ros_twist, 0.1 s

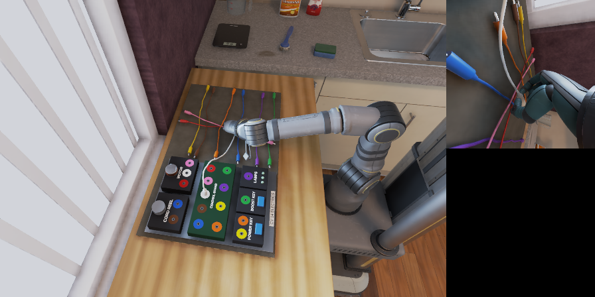R 475 -93 933, -22 -58 -78, 94 -35 0, 1, tips 15 28 90, 16 46 91, 5 38 53. Base. Camera 436 521 1623, 9 -61 -79, -99 -14 -1

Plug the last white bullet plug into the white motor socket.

twist: {linear: {x: -0.003, y: 0.001, z: 0.006}, angular: {x: 0.00, y: 0.00, z: 0.00}}
gripper: {position: 0.000}
thumb: {thumb_x: 0.000, thumb_y: 0.000, thumb_z: 0.000}
index: {index_x: 0.000, index_y: 0.000, index_z: 0.000}
middle: {middle_x: 0.000, middle_y: 0.000, middle_z: 0.000}
cmd_vel: {linear: {x: 0.000, y: 0.000}, angular: {z: 0.00}}
